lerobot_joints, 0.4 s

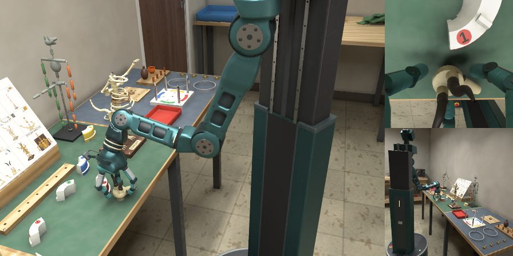R joints 54 14 92 30 -84 126, 359 -307 822, -5 -1 -100, -100 -4 5, 63, tips 0 -40 153, 35 20 152, -35 20 153. Torso joints 705. Base. Camera 753 608 1592, -53 -68 -50, -77 63 -4
{"j1.pos": 54.4, "j2.pos": 14.2, "j3.pos": 91.9, "j4.pos": 30.2, "j5.pos": -84.4, "j6.pos": 126.0, "grip.pos": 43, "thumb_x.pos": 0.0, "thumb_y.pos": -39.8, "thumb_z.pos": 152.8, "index_x.pos": 34.5, "index_y.pos": 19.9, "index_z.pos": 152.4, "middle_x.pos": -35.0, "middle_y.pos": 20.2, "middle_z.pos": 152.8, "t1.pos": 705.0, "forward.pos": 0.0, "left.pos": 0.0, "turn_left.pos": 0.0}

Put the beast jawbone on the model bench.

{"j1.pos": 54.4, "j2.pos": 16.3, "j3.pos": 100.3, "j4.pos": 30.0, "j5.pos": -93.6, "j6.pos": 131.3, "grip.pos": 43, "thumb_x.pos": 0.0, "thumb_y.pos": -39.9, "thumb_z.pos": 152.8, "index_x.pos": 34.5, "index_y.pos": 20.3, "index_z.pos": 152.4, "middle_x.pos": -36.0, "middle_y.pos": 20.2, "middle_z.pos": 152.8, "t1.pos": 705.0, "forward.pos": 0.0, "left.pos": 0.0, "turn_left.pos": 0.0}
